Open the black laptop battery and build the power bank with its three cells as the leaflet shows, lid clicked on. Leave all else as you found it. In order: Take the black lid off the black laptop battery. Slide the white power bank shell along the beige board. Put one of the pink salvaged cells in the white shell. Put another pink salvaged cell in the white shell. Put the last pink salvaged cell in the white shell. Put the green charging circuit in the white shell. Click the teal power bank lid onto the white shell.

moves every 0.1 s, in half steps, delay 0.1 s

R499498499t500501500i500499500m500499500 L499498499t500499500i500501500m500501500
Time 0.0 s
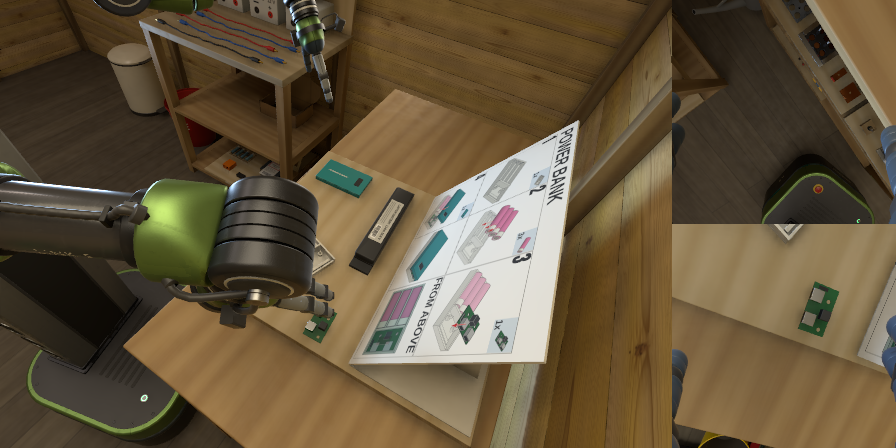C550 R490613304524594524597476496126t500425646i512574647m488574647e408544292 L500613458523597510531503405126t500575645i512426647m488426647e414553415

R495498493497506497500t500509500i500491500m500491500 L496498480503516497500t500491500i500509500m500509500
R494496483494514492500t500512500i500488500m500488500 L495498455507540495500t500488500i500512500m500512500
R490494475490524488500t500511500i500489500m500489500 L494498427511566494500t500489500i500511500m500511500
R489494471487528485500t500510499i500490499m500490499 L493496410514582491500t500489500i500511500m500511500
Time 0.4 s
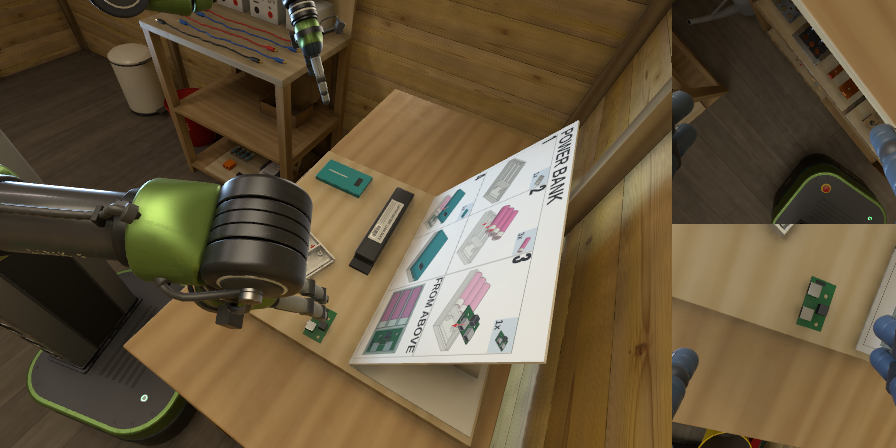C550 R490612302529594520596473491109t500436646i512562647m488562647e404546292 L500613453527596509514505401110t500564646i512437647m488437647e413553414

R490494469487530485500t500511500i500489500m500489500 L493496398518590489500t500489500i500511500m500511500
R490494466488530484500t500511500i500489500m500489500 L492496396519592488500t500489500i500511500m500511500
R490494464494532483500t500512500i500488500m500488500 L495496395522592488500t500489500i500511500m500511500
R490494461501532484500t500511500i500489500m500489500 L494498397525592488500t500489500i500511500m500511500
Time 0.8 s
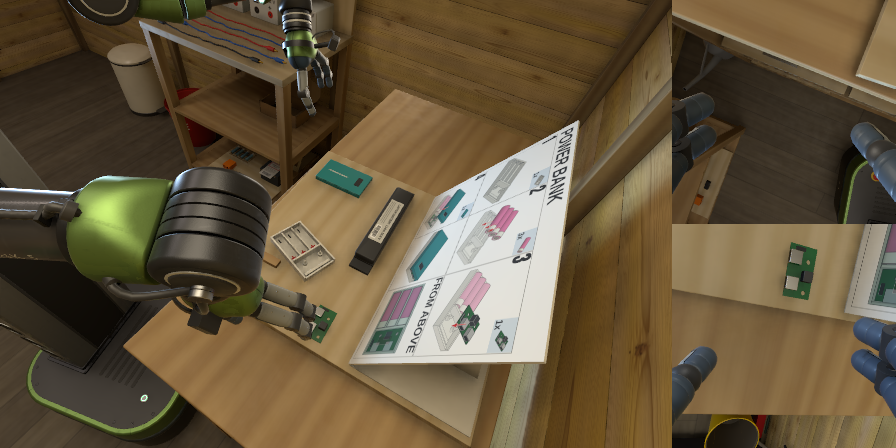C550 R489611296539592507590463477083t500449646i512550647m488550647e396549292 L499613435536593503463517409084t500551646i512450647m488450647e410554408

R490492461508532485500t500511500i500490500m500490500 L494498397526590486500t500489500i500511500m500511500
R490492461513530485500t500509500 L492498396528590487500t500489500i500512500m500512500
R491494459519528485500t500503500i500497500m500497500 L495496395531588487500t500497500i500501500m500501500
R491494459523526486500t500509499i500493499m500493499 L495496395533588487500t500490498i500507499m500507499
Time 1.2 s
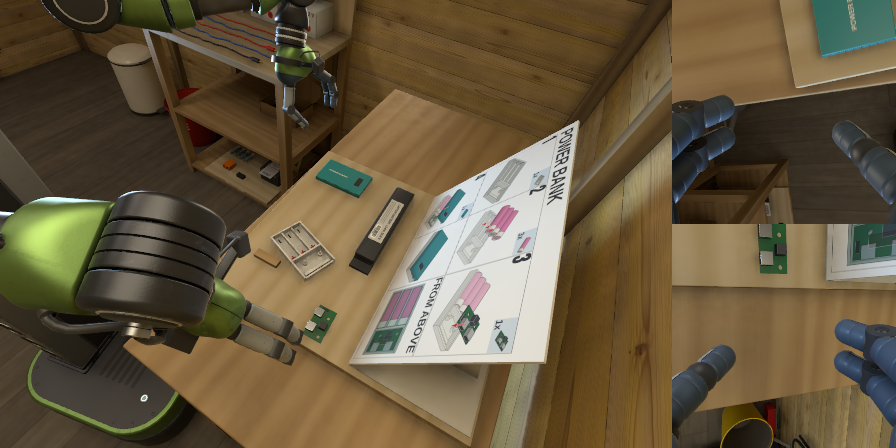C550 R488610289548588505581458459063t500460646i512540647m488540647e389552290 L499612418543590497425534444061t500540646i512462647m488462647e406555403

R491494462526522489500t500500499i500499500m500499500 L494498397535586486500t500496500i500504500m500504500
R493492464528520490500t500499500 L494498397538586486500t500495500i500505500m500505500
R491494465529518492500 L494498397538586486500t500493499i500506499m500506499
R493494466531516493500i500501500m500501500 L495496395539586487500t500480495i500515497m500515497
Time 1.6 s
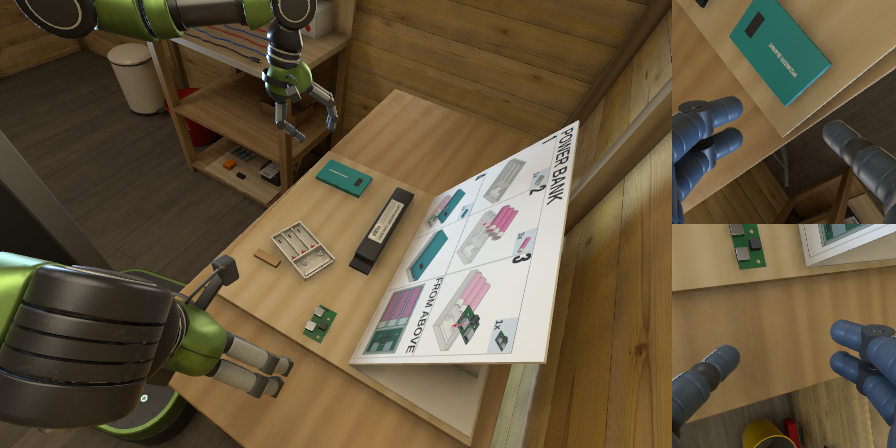C550 R487609283554583512572462443061t500461645i512539647m488539647e385553287 L499612401548587493412548495050t500533645i512466647m488466647e401556399

R493496469534514496500 L495496395541586488500t500501500i500501500m500501500
R493496472535512497500 L495498395542584490500
R493496472535510497500 L494498397543584491500
R493494472535510497500 L497496397543584491500
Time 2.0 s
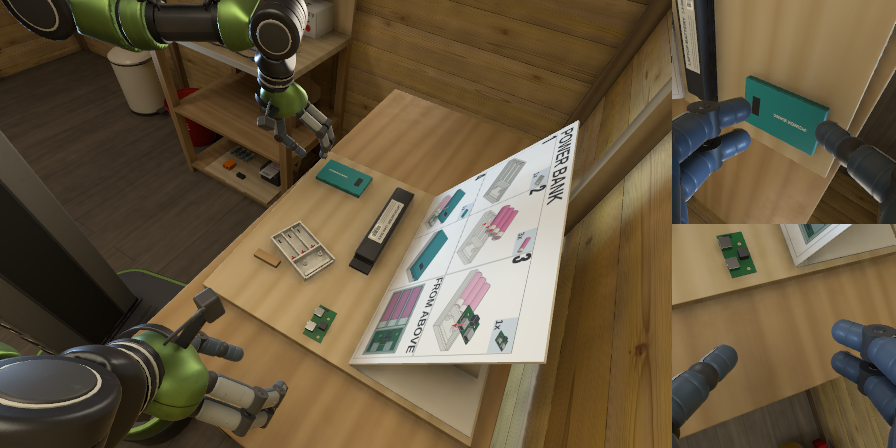C550 R486609279557579524567473431062t500460646i512539647m488539647e385552284 L498612383549587490426547548047t500533645i512468646m488468646e399556398

R495498473535508497500 L497496397544584494500
R495502476534508498500 L497496397544584494500
R495512482525506499500 L495498398544584497500
R495520490 L497496397542586498500
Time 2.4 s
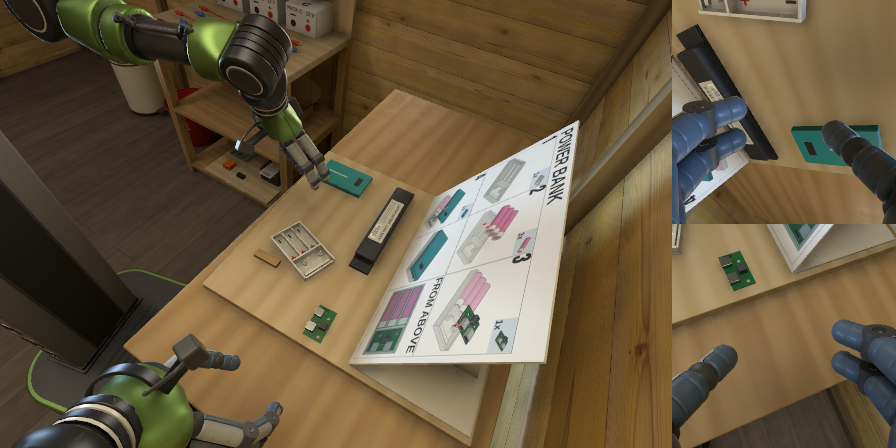C550 R485609275559572536563486424062t500460646i512539647m488539647e387551280 L498612365547588489462531587050t500534645i512468646m488468646e401556395

R497520497506502500500 L497496397541586500500
L497496400540586501500
L497496400541586502500
L497498400540586504500
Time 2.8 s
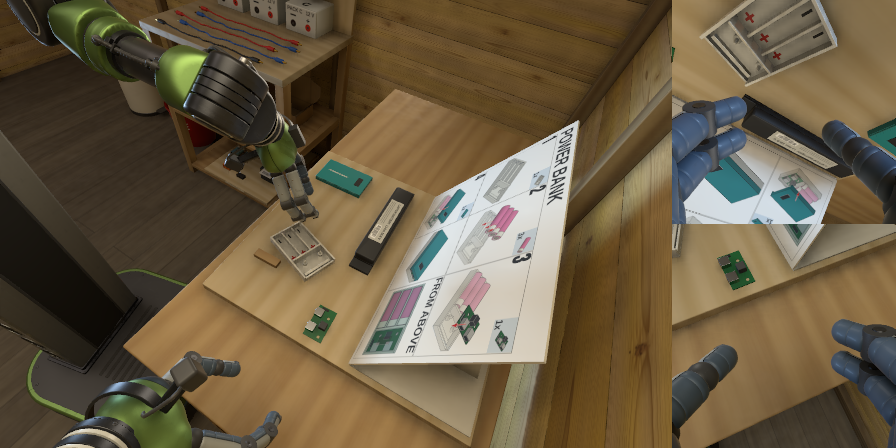C550 R485612274559571538562489423062t500460646i512539647m488539647e388551279 L498611350541590489504511599050t500534645i512468646m488468646e404555391

L497496400537586507500
L498496401536586508500
L498496401533588511500
L498496401530590511500
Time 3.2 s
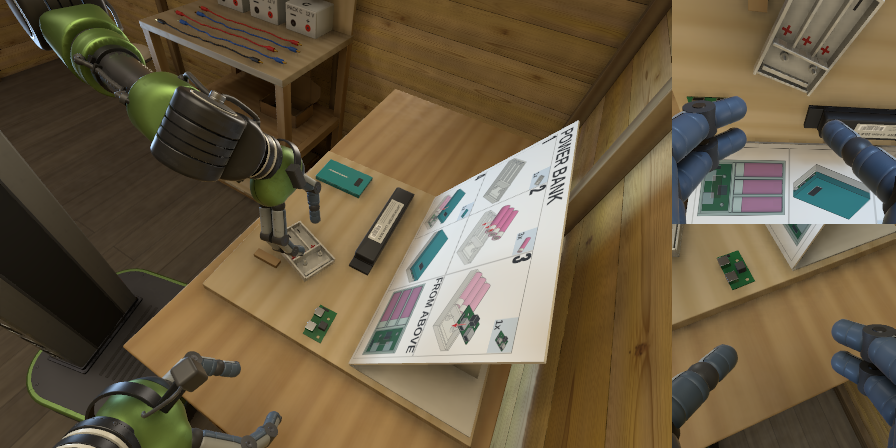C550 R485612274559571537562488423062t500460646i512539647m488539647e388551279 L498611333532594491551490585050t500534645i512468646m488468646e408554384

L498496401528590514500
L497496402525590514500
L498496401523590516500
L500496402521590516500
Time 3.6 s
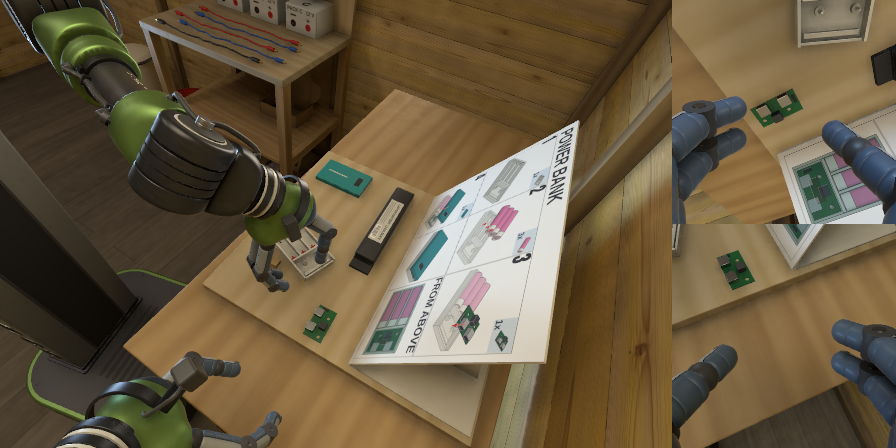C550 R485612274559571537562488423062t500460646i512539647m488539647e388551279 L497611314518598495591486539050t500534645i512468646m488468646e414551375

L500496402518590519500
L499496404514590521500
L499504415509580519500
L500518435505562515500
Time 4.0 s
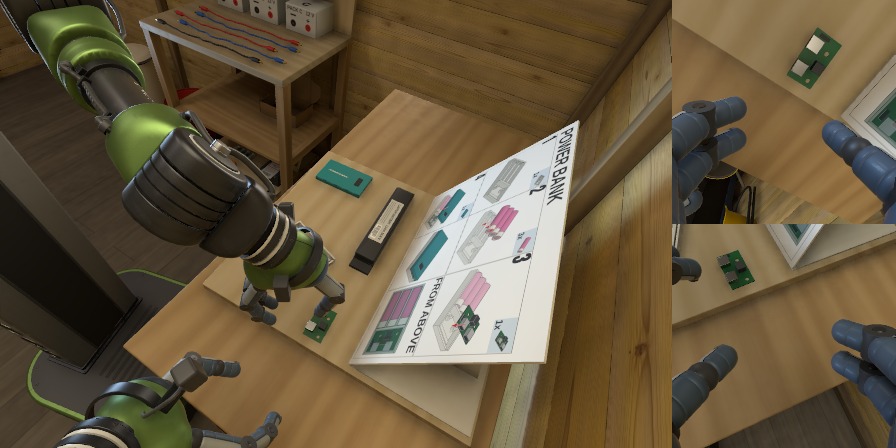C550 R485612274559571537562488423062t500460646i512539647m488539647e388551279 L497611297505600499599495488050t500534645i512468646m488468646e421546366

L500524462502540510500
R497498503 L498516485500520506500
L497506497
R497498503
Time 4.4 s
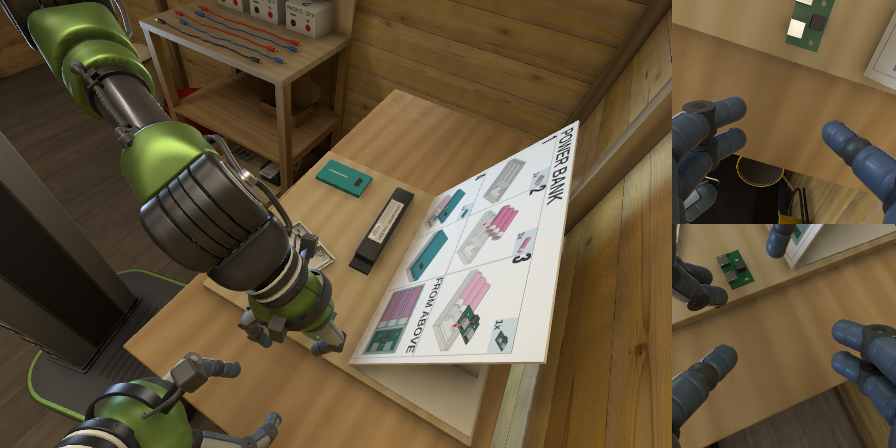C550 R485612274559571537562488423062t500460646i512539647m488539647e388551279 L497614292500600500596500471050t500534645i512468646m488468646e424543362

hold
hold
hold
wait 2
R499496504 L497498503
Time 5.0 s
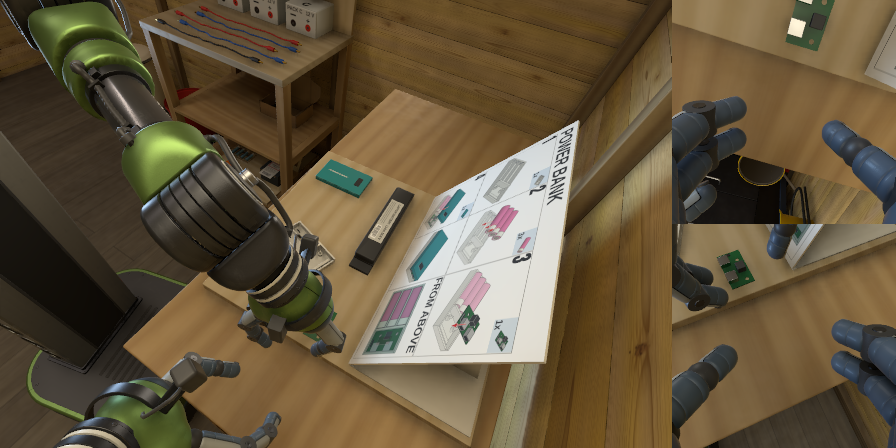C550 R485612274559571537562488423062t500460646i512539647m488539647e388551279 L497614292500600500596500471050t500534645i512468646m488468646e424543362

hold
hold
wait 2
B500503499
B501510497
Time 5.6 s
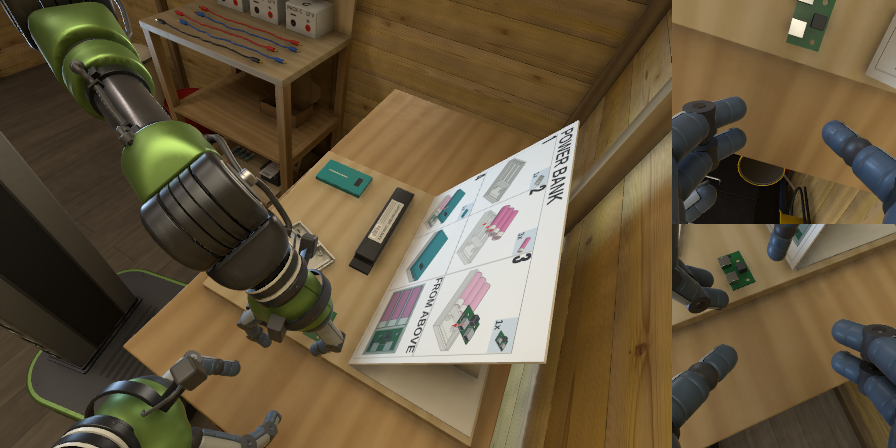C550 R485611274559571537562488423062t500460646i512539647m488539647e388551279 L497614292500600500596500471050t500534645i512468646m488468646e424543363

L499498504 B503520494
B504530491
B505540488
B506549486
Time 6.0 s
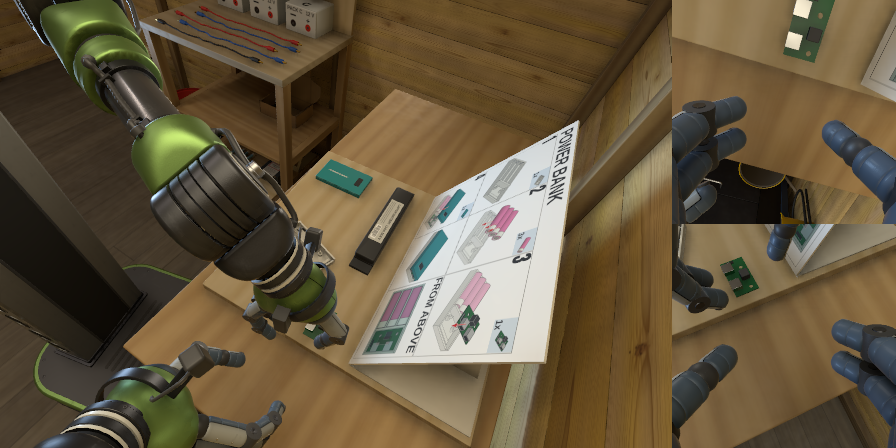C550 R487612280560571536561489421062t500460646i512539647m488539647e391551289 L499614298500600500595500469050t500534645i512468646m488468646e429543372

B507556484
B508561482
B509566480
B509569480
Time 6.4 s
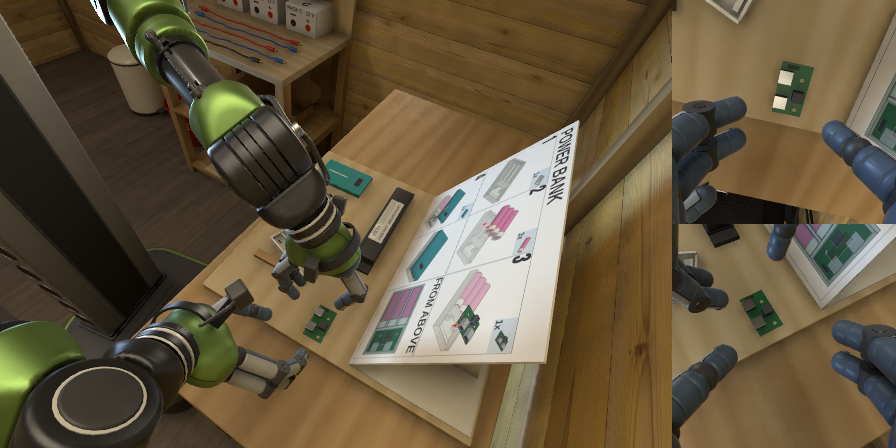C550 R494611296562571533557488419062t500460646i512539647m488539647e398551311 L507614313500600500593500464050t500534645i512468646m488468646e441543391

B509570479
B509570479
B509568480
B509565481
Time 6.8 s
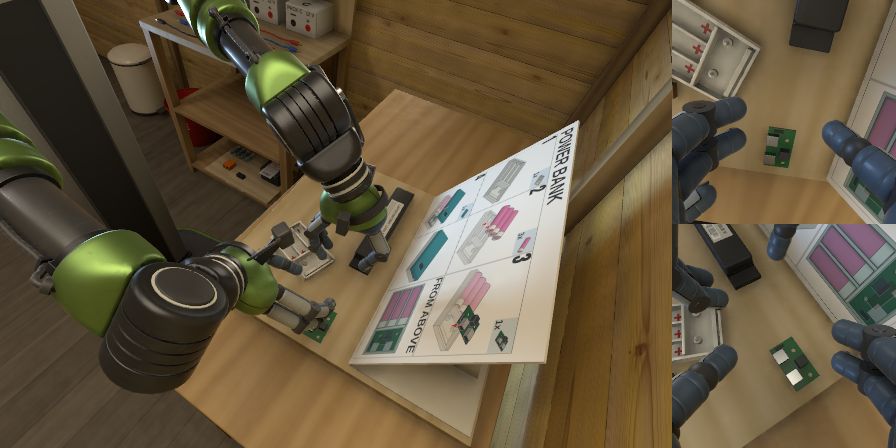C550 R503611314564571529552488415062t500460646i512539647m488539647e408551335 L517614331500600500591500459050t500534645i512468646m488468646e456543412

B508560482
B507554484
B506546486
B505538489
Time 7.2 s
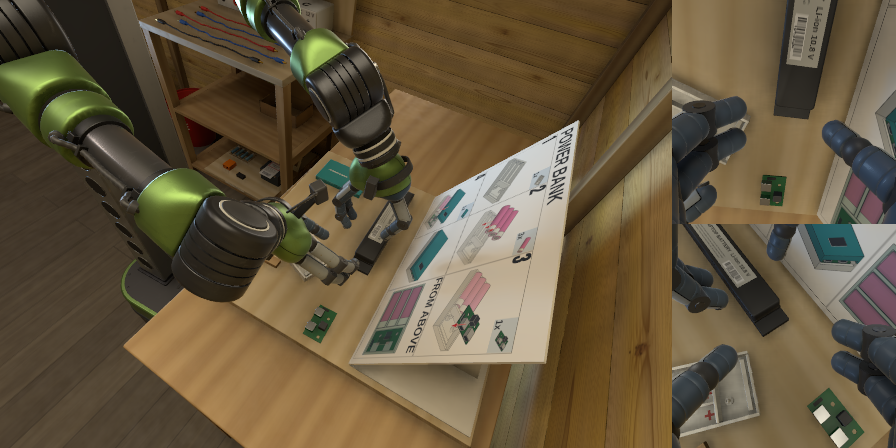C550 R512611330565571526548488413062t500460646i512539647m488539647e417551353 L526614346500600500589500454050t500534645i512468646m488468646e468543429

B503529492
B502519495
hold
hold
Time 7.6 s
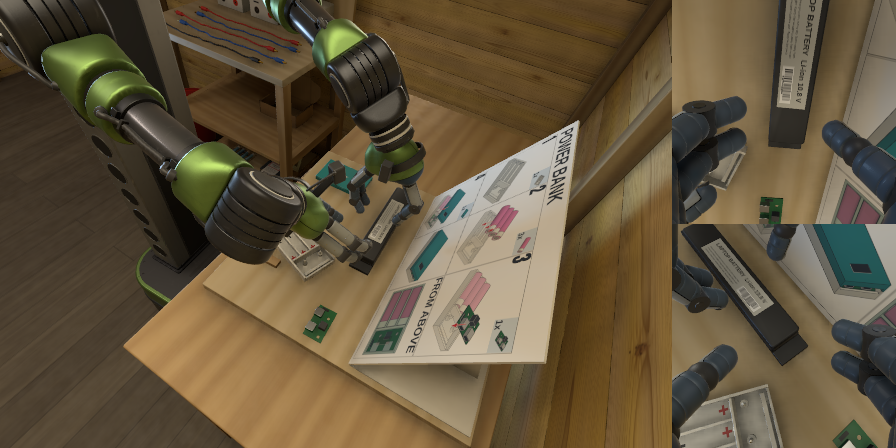C550 R516611337566571525546488412062t500460646i512539647m488539647e421551360 L531614352500600500588500452050t500534645i512468646m488468646e473543435

hold
hold
hold
hold
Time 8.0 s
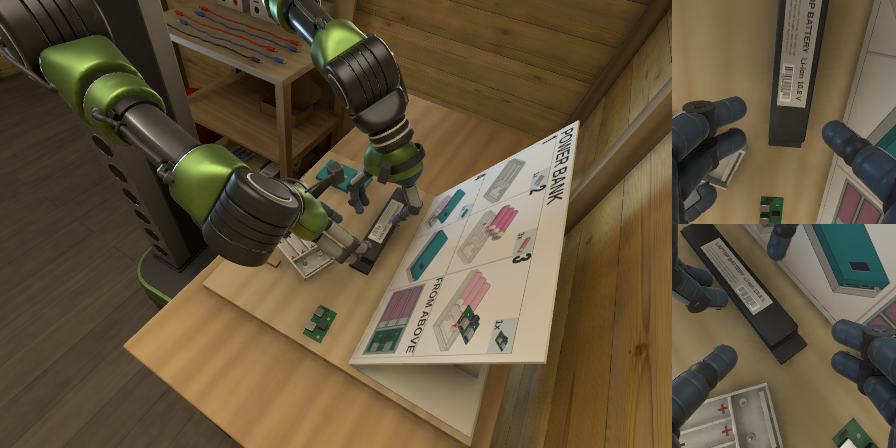C550 R515612335566571525546489412062t500460646i512539647m488539647e421551360 L530614351500600500588500452050t500534645i512468646m488468646e473543434

hold
hold
hold
hold
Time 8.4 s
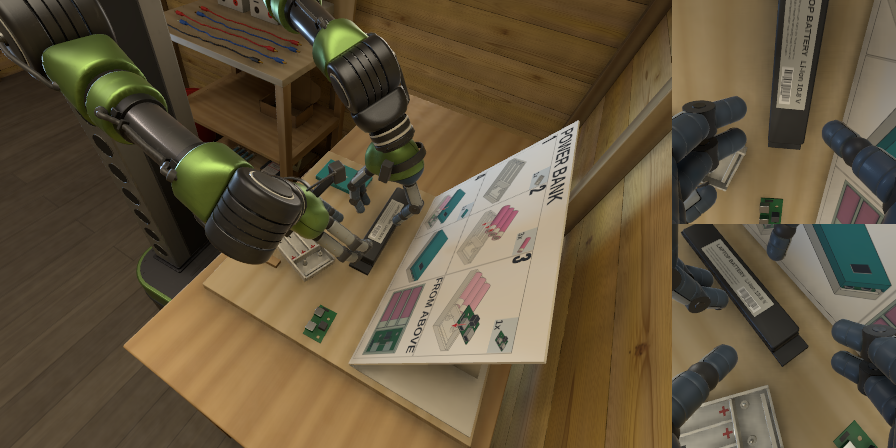C550 R516611336566571525546488412062t500460646i512539647m488539647e421551360 L531614352500600500588500452050t500534645i512468646m488468646e473543435

Rt500481500i500510500m500484500
hold
Rm500484500
Rm500489499
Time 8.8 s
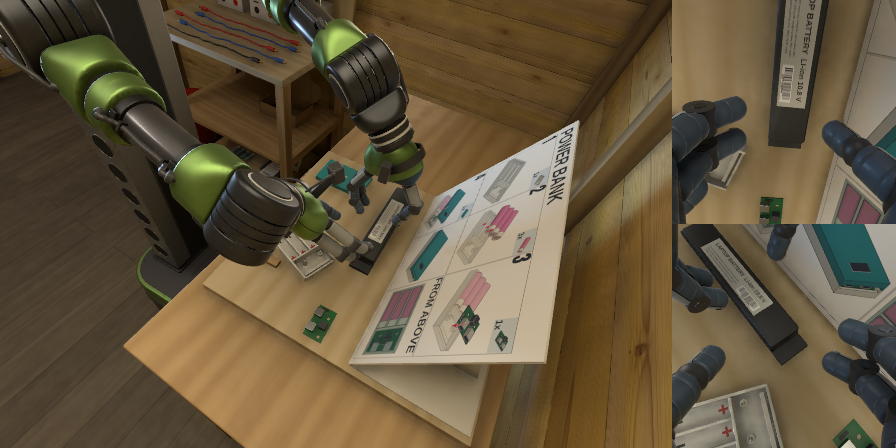C550 R515611336566571525546488412075t500444646i512547647m488527647e421551360 L530614351500600500588500452050t500534645i512468646m488468646e473543434

Rm500493500
hold
Rm500498500
hold
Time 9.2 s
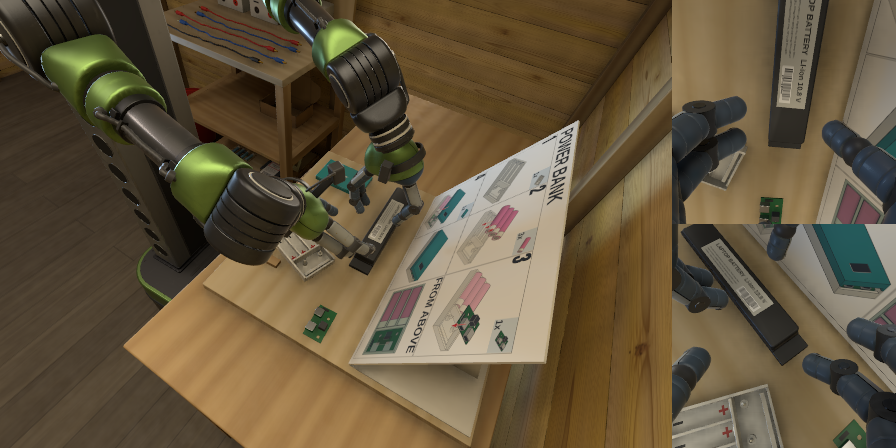C550 R515611336566571525546488412075t500441646i512549647m488518647e421551360 L530614351500600500588500452050t500534645i512468646m488468646e473543434

hold
R513524512 L505520507
R526552519 L509542508
R535570524 L513560509
R535572521 L515562508
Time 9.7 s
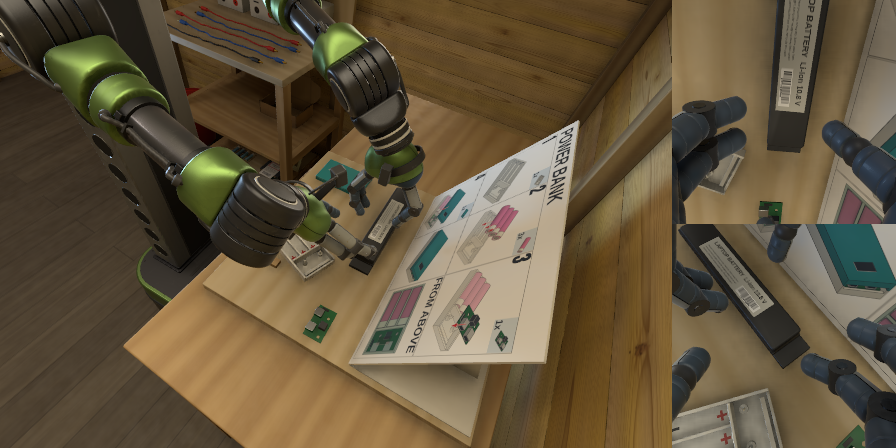C550 R518617337566571525546489412075t500441646i512549647m488518647e425550358 L531618352500600500588500452050t500534645i512468646m488468646e475542433

R523562516 L510556507
R512552511 L506546505
R502540507 L500536506
R499530504 L497526503
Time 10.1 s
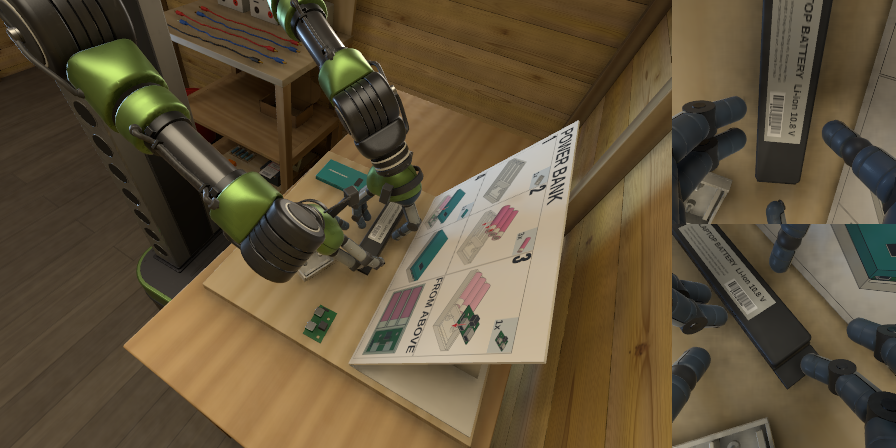C550 R522627340566571525546489412075t500441646i512549647m488518647e431547355 L533628352499600500588501452050t500534645i512468646m488468646e477539430

R497522503
R499514501 L499506501
R499510501
R499508501
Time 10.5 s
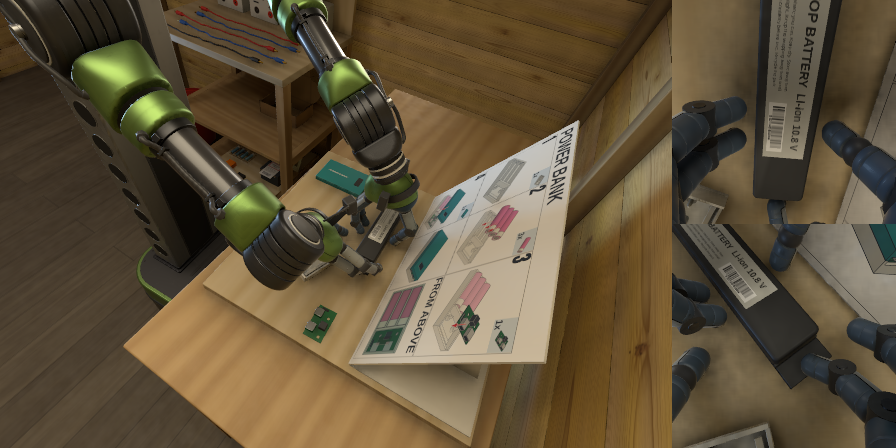C550 R522631340566571525546488412075t500441646i512549647m488518646e433545354 L533631353500600500588500452050t500534645i512468646m488468646e478538429

hold
Rm500502502
Rm500503503
Rm500504503
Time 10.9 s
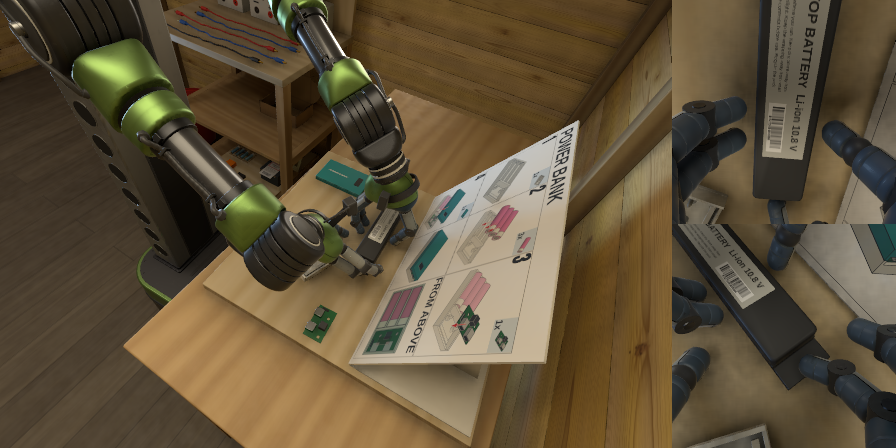C550 R522631339566571524546487412074t500441646i512549647m488517646e433545354 L533631353500600500588500452050t500534645i512468646m488468646e478538429

Rm500505504
Rm500507504
R497508506m500509504
Rm500510503
Rm500511502 L501500501
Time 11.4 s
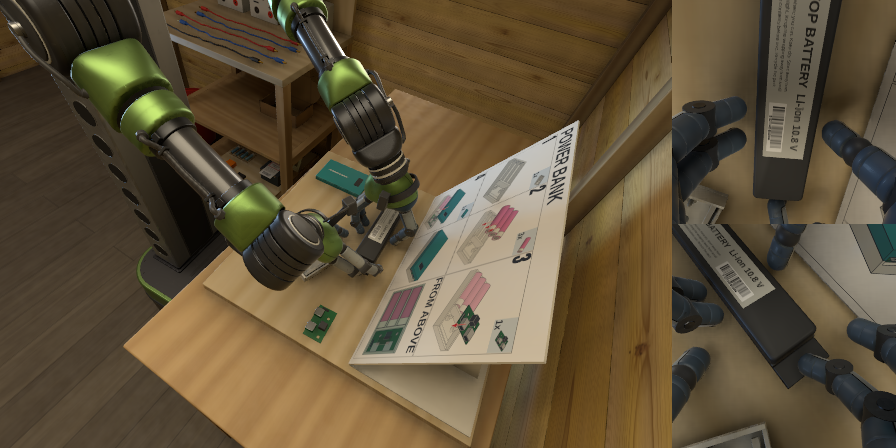C550 R522631339566571524546487412074t500441646i512549647m488517647e433545354 L533631353500600500588500452050t500534645i512468646m488468646e478538429

Rm500512502
Rm500512501
hold
hold
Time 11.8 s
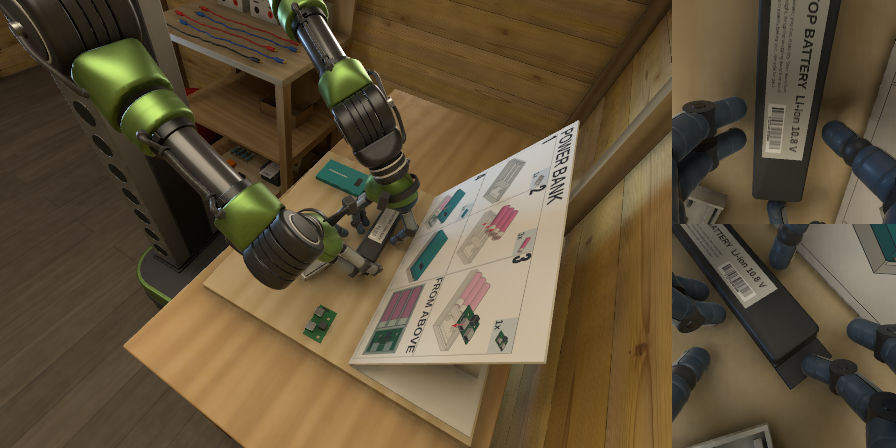C550 R522631340566571524546488412075t500441646i512549647m488519646e433545354 L533631353500600500588500452050t500534645i512468646m488468646e478538428

Rm500509504
Rm500505504
R497508500m500501504 L500500500t500495500i500505500m500505500
R499512501m500499503 L500502500501502499500
R497516503m500499503 L501504501t500495500i500505500m500505500
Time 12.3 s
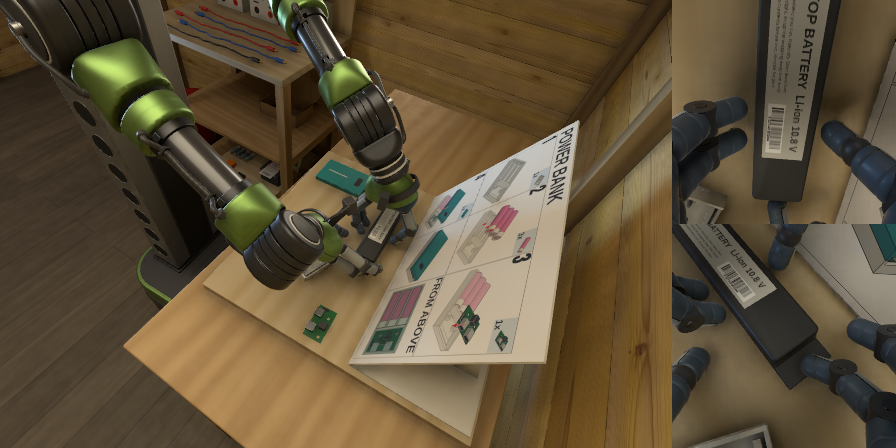C550 R522631339566571524546487412074t500441646i512549647m488517646e433545354 L533631353500600500588500452044t500531645i512470647m488470647e478538428

R496516504501500501500m500501503 Lt500495500i500505500m500505500
Rm500504504 Lt500495500i500505500m500505500
Rm500507504 Lt500495500i500505500m500505500
Rm500511504 Lt500494498i500505499m500504499
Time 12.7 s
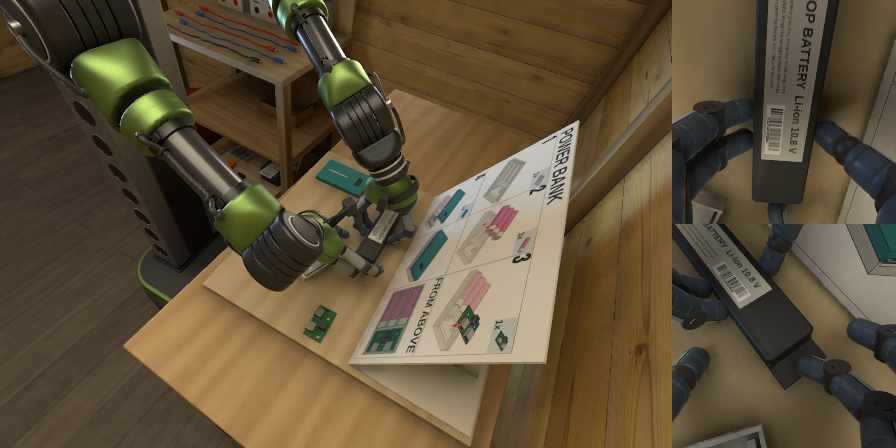C550 R523631339567570524546486412073t500441646i512549647m488515647e433545353 L533631353501600500588500452037t500528646i512474647m488474647e478537428

Rm500513503 Lt500482494i500514496m500514496
Rm500516503 L501498501t500471487i500523492m500523492
Rm500517503 L500496500t500468486i500525491m500525491
Rm500518503 L500492500t500468485i500526490m500526490
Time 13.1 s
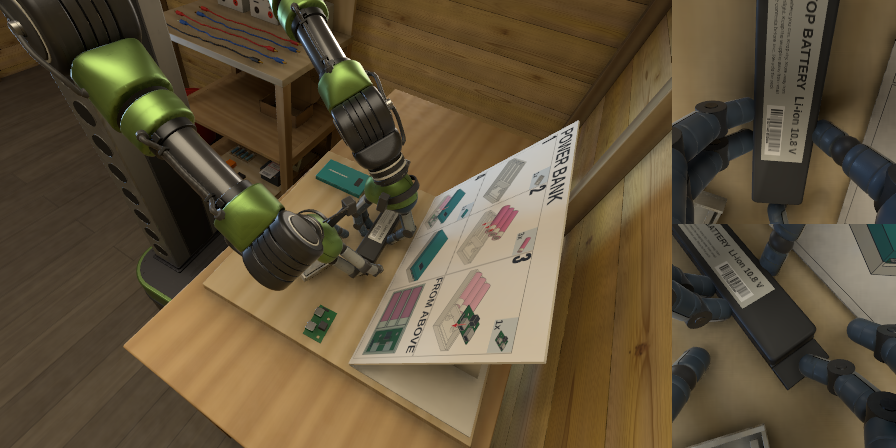C550 R523631339567570524546486412075t500441646i512549647m488517645e433545354 L533631353500600501588500452034t500526645i512475646m488475646e479537428

Rm500518504 L500488500t500469486
Rm500515504 L501486501499500499500
Rm500511504 L501484501
Rm500507504 L501486501
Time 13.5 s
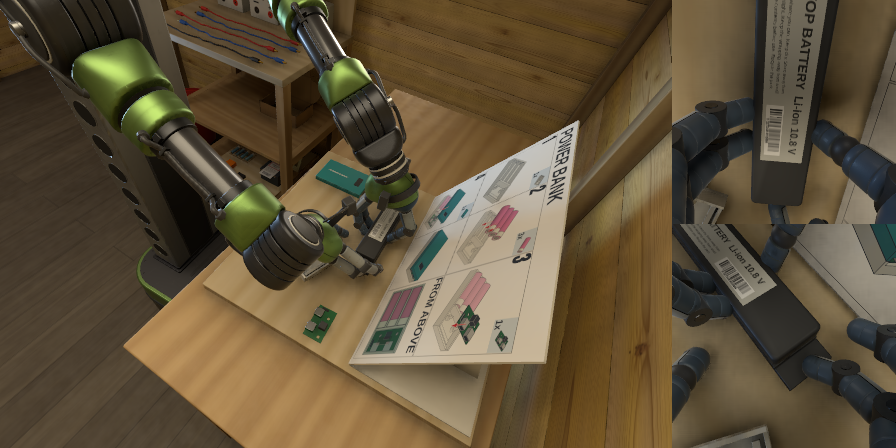C550 R522631340567570524546487412076t500441646i512549647m488519645e433545354 L533630353501600500588500452033t500525644i512475646m488475646e478539429

Rm500503504 L500488500
Rm500499504 L500490500
Rm500497503
Rm500497503
